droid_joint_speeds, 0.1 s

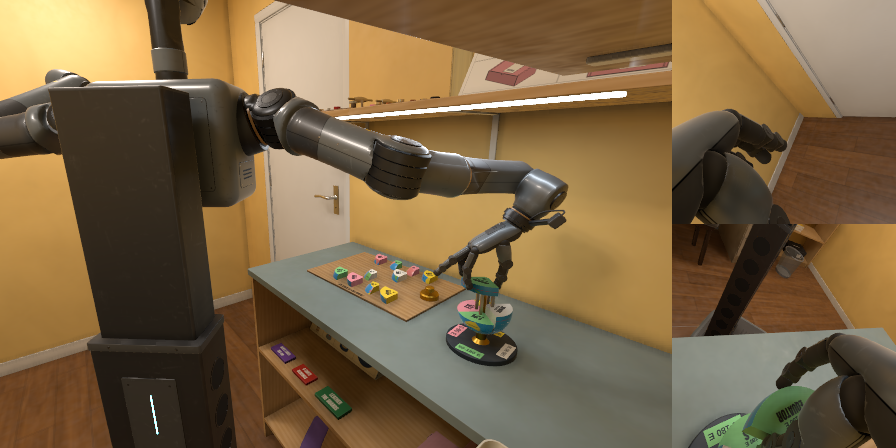R joints -51 54 49 78 97 -108 -130, 33 -670 182, -3 -6 -100, 14 99 -6, 76, tips 16 27 125, 27 86 125, 6 153 101, -16 86 122. L joints -30 75 55 131 84 -82 23, 416 443 463, 0 -1 -100, -100 -1 0, 96, tips 17 13 122, 29 -106 123, 6 -107 125, -18 -107 121. Torso joints 805. Base. Camera -666 -384 495, 97 7 -25, 6 -100 -1

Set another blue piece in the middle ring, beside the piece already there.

[0.11, 0.02, -0.13, -0.15, -0.07, 0.06, -0.09, 0.36, 0.000, 0.000, 0.000, 0.000, 0.000, 0.000, 0.000, 0.000, 0.000, 0.000, 0.000, 0.000, 0.00, 0.01, 0.00, 0.00, 0.00, 0.00, 0.01, 0.00, 0.000, 0.000, 0.000, 0.000, 0.000, 0.000, 0.000, 0.000, 0.000, 0.000, 0.000, 0.000, 0.000, 0.000, 0.000, 0.00]
